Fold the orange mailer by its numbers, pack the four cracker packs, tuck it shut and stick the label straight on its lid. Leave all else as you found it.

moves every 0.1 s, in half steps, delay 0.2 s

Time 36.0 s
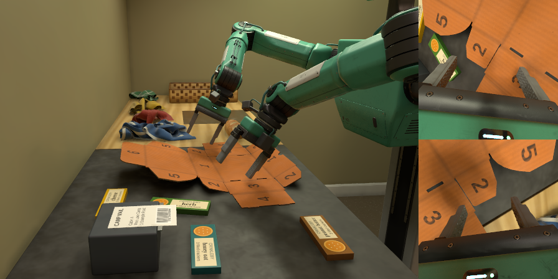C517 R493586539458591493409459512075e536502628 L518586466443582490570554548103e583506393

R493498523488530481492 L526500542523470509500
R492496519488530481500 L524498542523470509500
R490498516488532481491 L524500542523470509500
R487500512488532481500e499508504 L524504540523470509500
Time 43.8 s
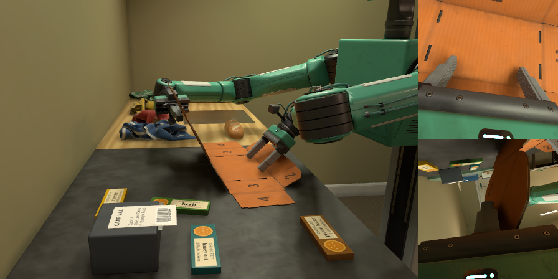C517 R482562515535525410593500536000e535557623 L535596505430570485480500598103e558540423

R591488515512500502500
R591496515511498504500
R590508517509498504500
R588518517508498502500
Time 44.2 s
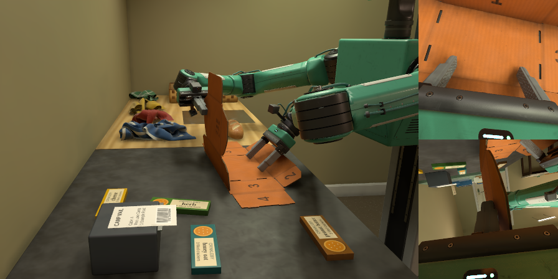C517 R501558519534532411594500535000e541553638 L535596505430570485480500598103e558540423

R583528515
R573532513502498500500e531500537
R561536511
R549532508
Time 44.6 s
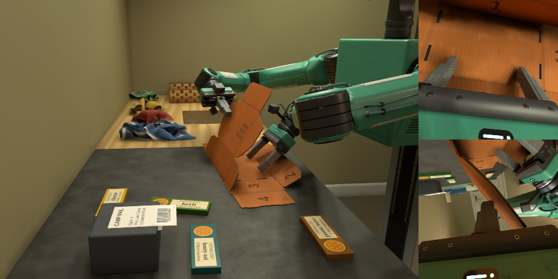C517 R519562523533537413593500536000e549552649 L535596505430570485480500598103e558540423

R530522504
R512508501
hold
hold
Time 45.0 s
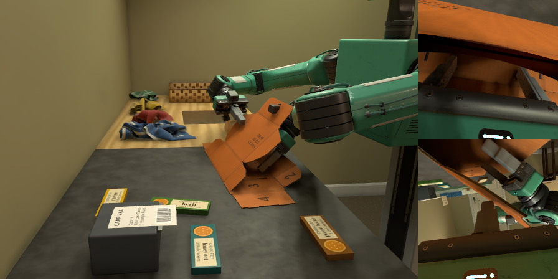C517 R529568525533537413593501536000e554553654 L535596505430570485480500598103e558540423

hold
hold
hold
hold
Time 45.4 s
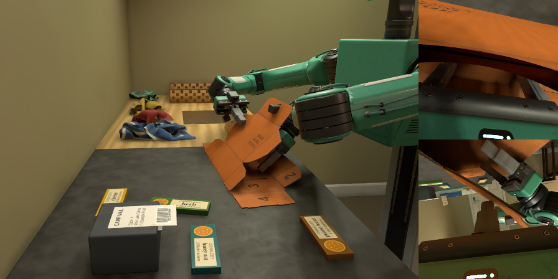C517 R529568525533537413593501536000e554553654 L535596505430570485480500598103e558540423

hold
R504500499
hold
hold
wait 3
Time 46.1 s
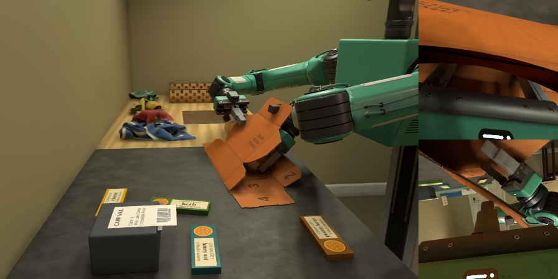C517 R529568525533537413593501536000e554553654 L535596505430570485480500598103e558540423

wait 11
R498496498
R471478492
R440458485
R416454480
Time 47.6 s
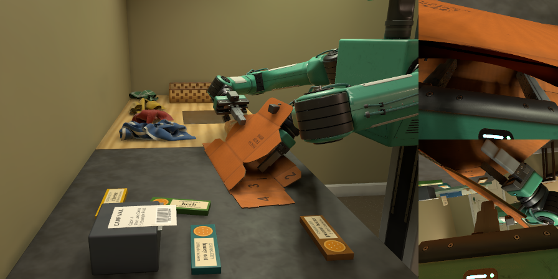C517 R529568525533537413593500536000e554553654 L535596505430570485480500598103e558540423

R410462479498500498500
R408474479493502496500
R408486481491502496500e464510446
R410500481489500496500e465512442
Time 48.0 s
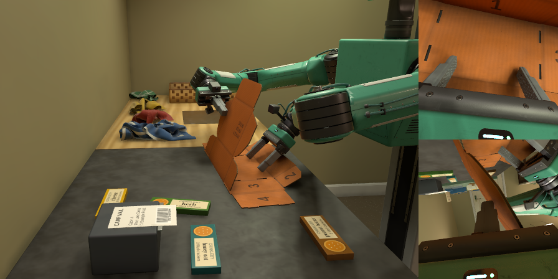C517 R512559521534536413593500537000e546552646 L535596505430570485479500598103e558540423

R412508484488500498500
R424516490490502498500
R437518497494502499500
R448520503496500499500
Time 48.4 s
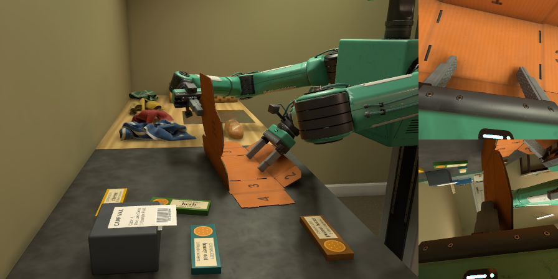C517 R493559518535528411593500537000e539555634 L535596505430570485479500598103e558540423

R454520505496500499500
R473514502
hold
hold
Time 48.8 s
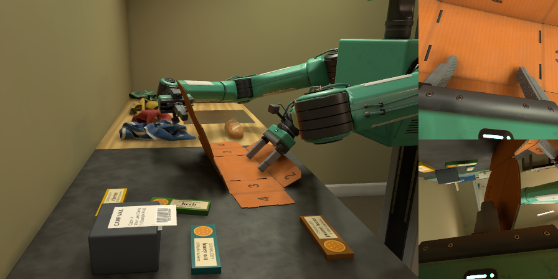C517 R482563519536524410593500537000e536557626 L535596505430570485479500598103e558540423

hold
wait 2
R498500500
R496502499
R496502497
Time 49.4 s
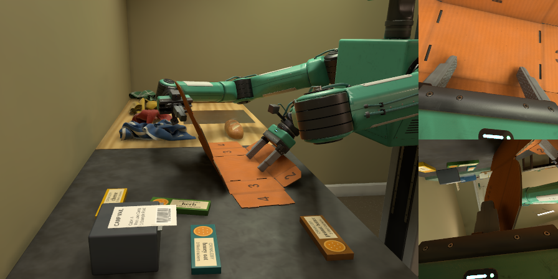C517 R482564519535524410593500537000e536558625 L535596505430570485480500598103e558540423

hold
hold
hold
R495502513503494505500 L503506496
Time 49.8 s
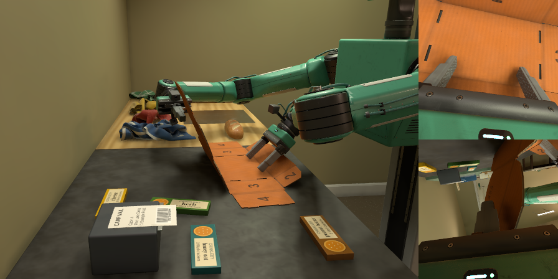C517 R481564518535524410593500537000e535558625 L535596505430570485479500598103e558540423

R491504531506488511500 L505486497502500492488
R486504548508480520500 L511464498e501480494
R485502560509476524500 L529446500502500492469e499468494
R486502567511474527500e481464482 L554450503502500488500e496464501
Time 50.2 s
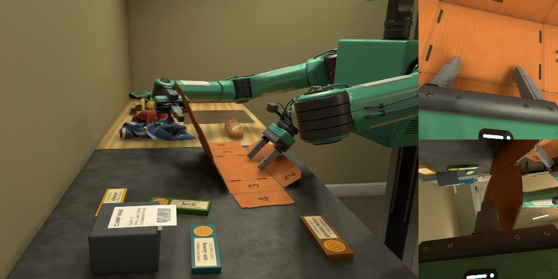C517 R480565523539528412591504542000e535557624 L535595505432572486479500598091e558540423

R486506567511472527500e484466480 L571462503503500484460e494450507
R494506560511472527500e487466485 L581476503504500482500e493434515
R505510552511472527511 L588490500504500480468e495436515
R529508537513474527500 L586516498505500478500e498476512
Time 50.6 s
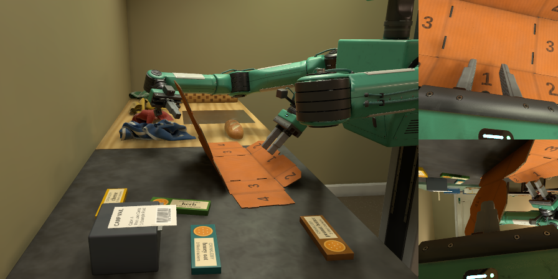C517 R476566537548542423579517559000e532550623 L546585505439578487480500598031e557532423

R552510523513474527520 L577538494505498477490e500520498
R567508512511472527500 L549552490504498480500e503542484
R569510510511472527509 L520550490503500486500e509538477
R572510509511472527500 L504532493502500492500
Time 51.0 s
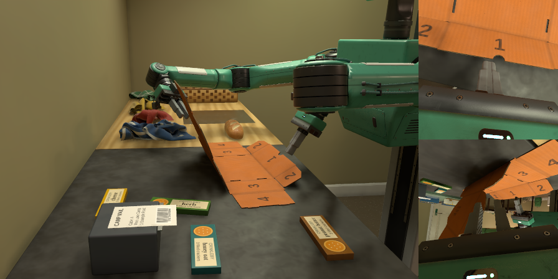C517 R483568544552558437562526574020e533546626 L562590505451587490479500598000e556526426

R572510509511474527510
R569510504511472525500 L502500500
R566510497511472525510
R557514483511472527500
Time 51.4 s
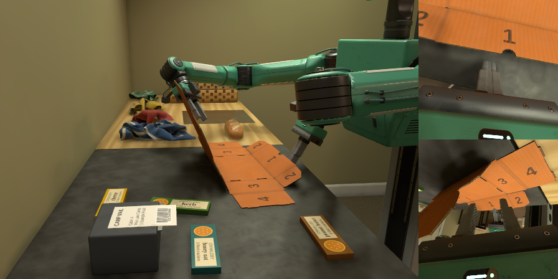C517 R497571546550572452540530587039e537544635 L563595504455589490479500598000e557531423

R549518469511474527512
R540522453511474525500
R534524444511472525511
R531526439511472527500e475492454
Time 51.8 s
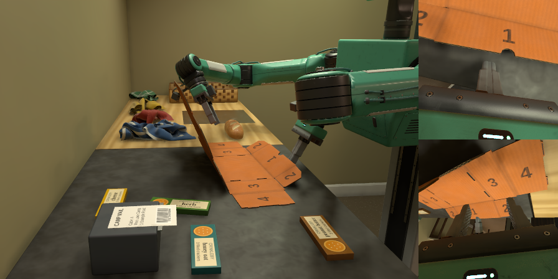C517 R508574542543584467517528595061e538543636 L563595504455589490479500598000e557531423

R529526439511474527511
R529526441511474527500
R525528440511472527508
R519532439509472526500
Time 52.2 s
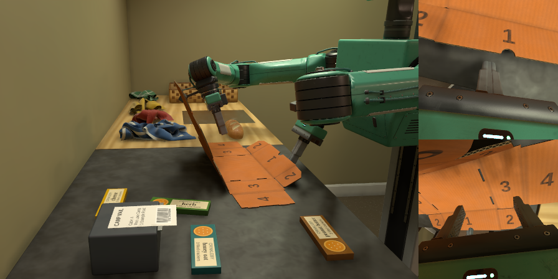C517 R514580530531593482493521597083e533542627 L563595504455589490479500598000e557531423

R515534440509474526506
R510538441511474527500
R506538442511474527503
R504532452508478522500
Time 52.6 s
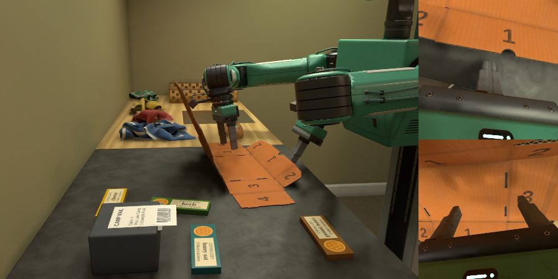C517 R518587518515599493470511595097e528542614 L563595504455589490479500598000e557531423

R503522464505484517500
R502510482504492511500
R501502494
R502498500500500500500
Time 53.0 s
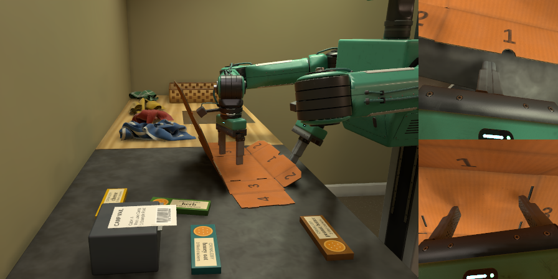C517 R518594508500600500456500590100e525542602 L563595504455589491479500598000e557531423

hold
R502500500
R502508502498498500500e501500506
R503514505498496500500
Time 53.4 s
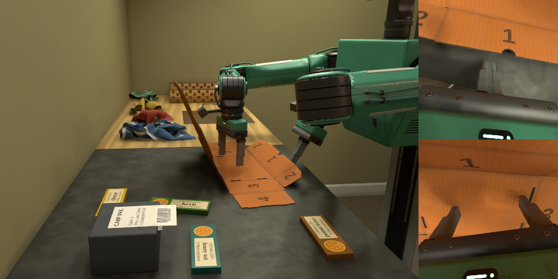C517 R518594508500600500456500590100e525542601 L563595504455589491479500598000e557531423

R503516505
R504514503
R502514500
R502514500 L498498500
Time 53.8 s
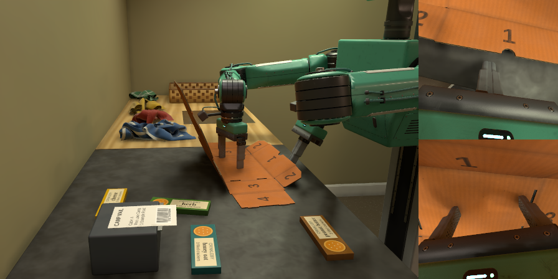C517 R518597509500600499454501589100e525542602 L563595504455589491479500598000e557531423

R502520500 L481496494504502499500
R502524500 L461494490509504498500
L455486482515506497500
L457478481521508496500e549490414
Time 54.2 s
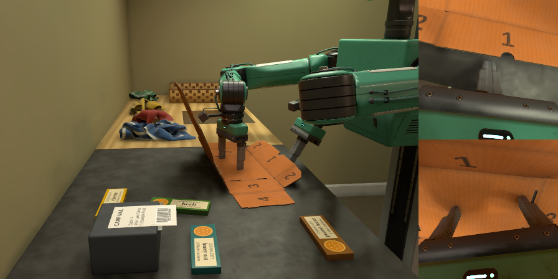C517 R518597509499600500454500589100e525543601 L561595503456589493480498598000e558531421

L458474477526510495500e560492406
L458476477528510492500e568498408
L456480474529510490500e571504413
L453486472531510488500
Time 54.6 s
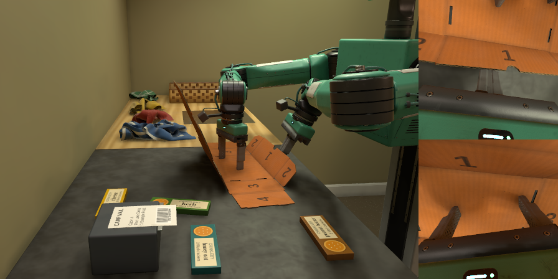C517 R518597509499600500455500589100e525543601 L552590499459591509486484598000e568529405

L451496471532508486500
L448500475532506484500
L449500481530504484500
L452502484528504485500
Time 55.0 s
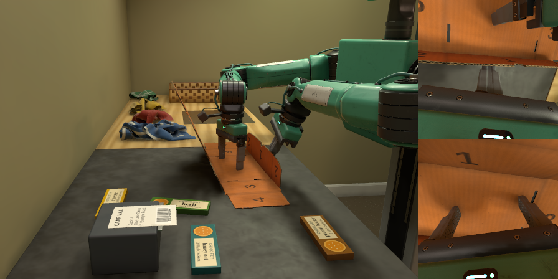C517 R518597509499600500455500589099e525543601 L543588494469590531490464593000e582531389

L468502489518502492500
hold
hold
hold
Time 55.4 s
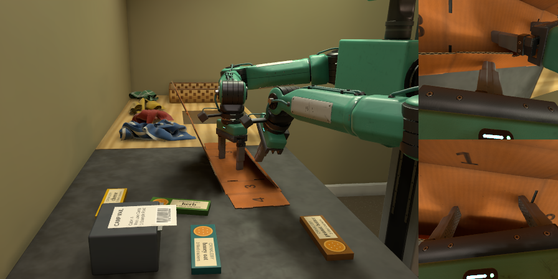C517 R518597509499600500455500589099e525543602 L536589491478586546488451586000e589535384

hold
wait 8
L502500500
L522498501503502505500e514496491
L547496502507502508500
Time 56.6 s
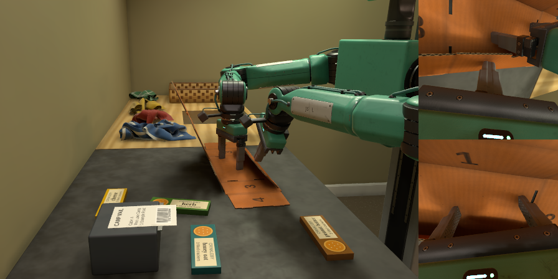C517 R518597509499600500455500589099e525543601 L536589491477586546488451586000e590535383

L560498498508502510500
L560500494510502510500
L559504490512502511500
L554504487512502509500
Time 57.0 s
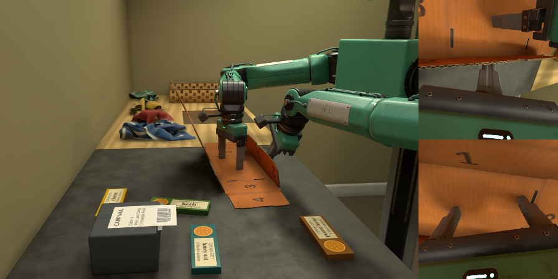C517 R518597509499600500455500589099e525543601 L545588491473582550492446584000e595536379

L535504491507502506500
hold
L502500502
hold
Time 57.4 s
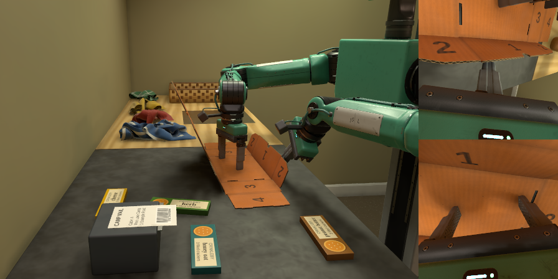C517 R518597509499600500455500589099e525543602 L554588488469577556497440580000e607539373

hold
hold
L499500504
L497500504
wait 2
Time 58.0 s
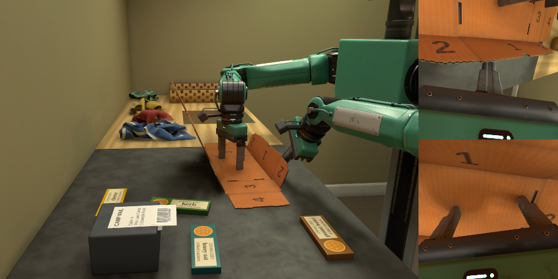C517 R518597509499600500455500589099e525543602 L554589489469577556497440580000e607539373

hold
L502502482504502503500
L502504460507506506500
L503506437513508507500
L502508425515510507500
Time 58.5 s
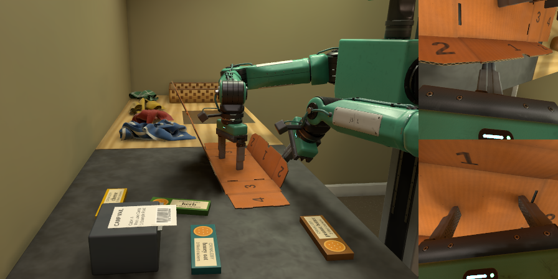C517 R518597509499600500455500589099e525543601 L554589488469576557497440580000e609539372

L496508422515510507500
L488502432513508505500
L470496457509506496500e513490497
L455490482504502489500e468492506
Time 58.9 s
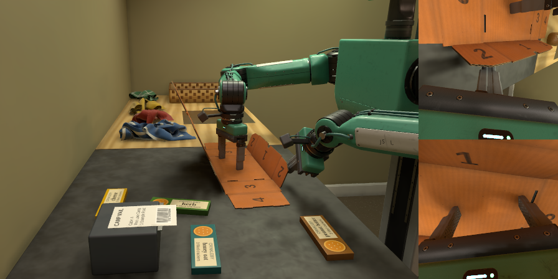C517 R518597509499600500455500589099e525543602 L554590473469569566505432573000e629538366

L444490503501500486500
R504524503 L445496511500500488500
L447502520502500488500
L452506527503500486500
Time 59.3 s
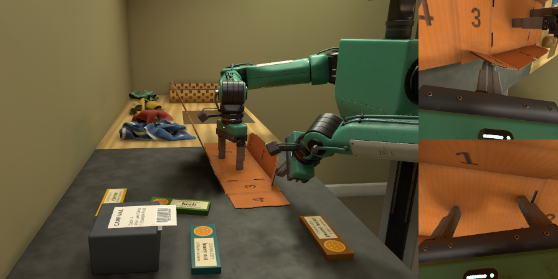C517 R518597509499600500455500589099e525543602 L546589467475567570503429570000e626537367

L460508536503500484500
L468506546501498486500
L483506554501498488500
L496506558502500490500
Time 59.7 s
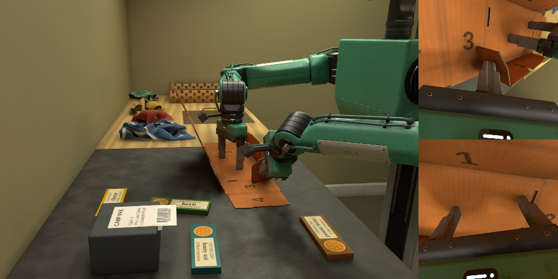C517 R518597509499600500455500589099e525543602 L536590472482568571496427569000e613539371

L508506557502500492500e459498520
L516504550501500494500
L514500532
L507500514
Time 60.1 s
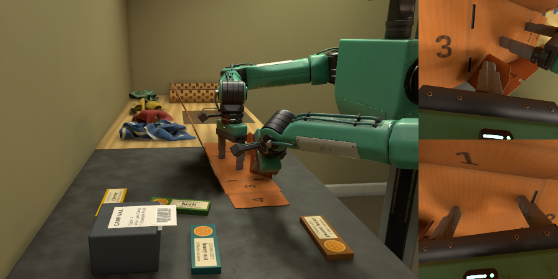C517 R518597509499600500455500589099e525543602 L534592483487568572490427568000e603540376

hold
hold
hold
L497500495
L489496465499500504500
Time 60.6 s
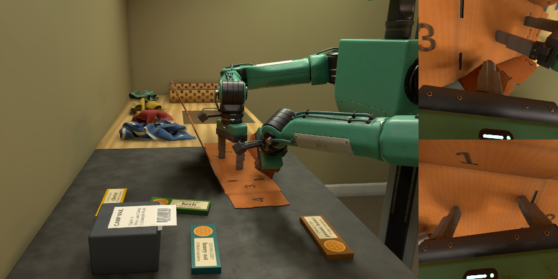C517 R518597509499600500455500589099e525543602 L536592487488568572489427567000e601540377

L481492433497500505500
L484486411493500505500
L485484407490500500500
L467480411485500493500e512476492
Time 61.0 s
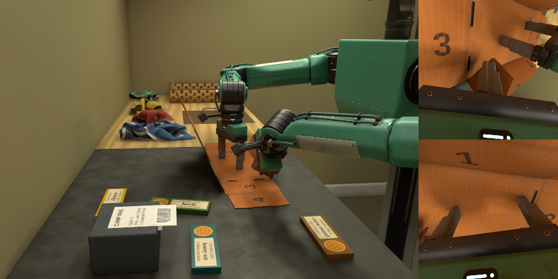C517 R518597509499600500455500589099e525543601 L534591480486569571491427568000e605540374

L443476421482500488500e474466509
L422472433480500488500e448470522
L412474443482500490500e439482530
L402488459489500494500e426488540
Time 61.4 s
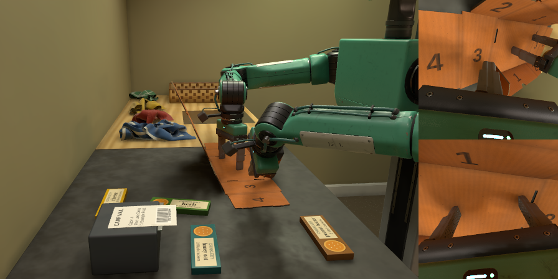C517 R518597509499600500455500589099e525543602 L527587461489576565488434575000e608535373

L401508477497500495500
L420522502510498500500
L450530524523498505500
L486530536533498509500
